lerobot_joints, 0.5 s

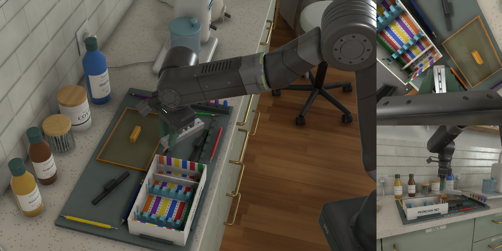R joints 22 35 76 0 61 -54, 548 -274 126, 13 -6 -99, 51 -85 12, 23. Torso joints 441. Base. Camera 664 570 1007, -14 -70 -70, -98 19 0
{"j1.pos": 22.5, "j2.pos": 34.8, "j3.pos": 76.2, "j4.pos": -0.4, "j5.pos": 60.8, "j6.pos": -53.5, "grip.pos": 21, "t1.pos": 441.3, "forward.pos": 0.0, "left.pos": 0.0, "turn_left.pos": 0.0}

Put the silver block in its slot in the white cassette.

{"j1.pos": 20.4, "j2.pos": 31.0, "j3.pos": 81.0, "j4.pos": -2.1, "j5.pos": 51.5, "j6.pos": -15.6, "grip.pos": 0, "t1.pos": 441.4, "forward.pos": -0.1, "left.pos": -0.1, "turn_left.pos": 0.0}
